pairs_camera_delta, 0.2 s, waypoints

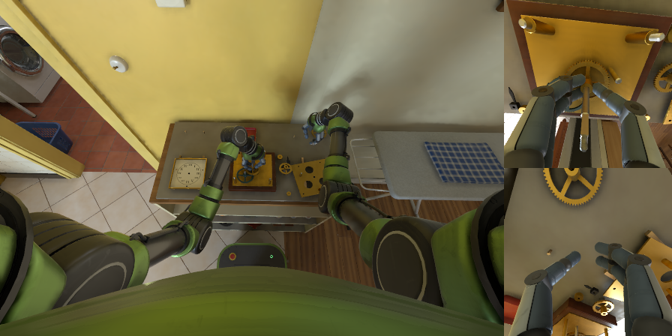R 290 -147 959, 1 47 88, 66 66 -35, 21, tips 0 -19 145, 12 18 147, -12 18 147. L 6 -10 881, -1 45 89, 100 3 -1, 10, tips 0 15 146, 12 -12 147, -12 -13 147. Base. Head 0 63. Camera 863, 0 -45 -89

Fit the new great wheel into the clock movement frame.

R: position x=+53 y=-51 z=+32 rotation rx=+0.9 ry=+7.0 rz=+13.8 grip=+1 thumb thumb_x=+0 thumb_y=+0 thumb_z=+0 index index_x=+0 index_y=+0 index_z=+0 middle middle_x=+0 middle_y=+0 middle_z=+0 | L: position x=+0 y=-1 z=-1 grip=-10 thumb thumb_x=+0 thumb_y=-4 thumb_z=-2 index index_x=+0 index_y=+4 index_z=-2 middle middle_x=+0 middle_y=+5 middle_z=-2 | base forward=+0 left=+0 turn_left=+0.0
